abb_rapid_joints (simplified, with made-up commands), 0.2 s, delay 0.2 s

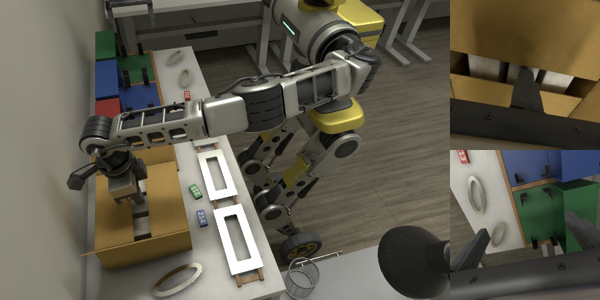R joints 122 45 -119 76 112 -91 -64, 513 -313 218, 0 0 -100, 100 -1 0, 110. L joints 101 24 -121 41 118 -88 10, 579 288 100, -14 0 -99, -2 -100 0, 0. Torso joints 372. Base. Camera 506 737 711, -19 -65 -74, -96 28 0
T_ROB_R: MoveAbsJ [121.7,45.0,-118.6,75.9,112.3,-90.6,-63.7], v10, fine, tool0;
T_ROB_R: g_MoveTo 110.0;
T_ROB_L: MoveAbsJ [100.5,24.3,-121.4,41.4,118.4,-88.1,10.4], v10, fine, tool0;
T_ROB_L: g_MoveTo 0.0;
Set_torso [372.1];
Set_base [0.0,0.0,0.0];

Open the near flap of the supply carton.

T_ROB_R: MoveAbsJ [121.7,45.0,-118.6,75.9,112.4,-90.6,-63.7], v10, fine, tool0;
T_ROB_L: MoveAbsJ [103.4,27.9,-121.0,48.8,117.3,-87.8,13.8], v150, fine, tool0;
T_ROB_L: g_MoveTo 0.2;
Set_base [-0.2,0.0,0.0];
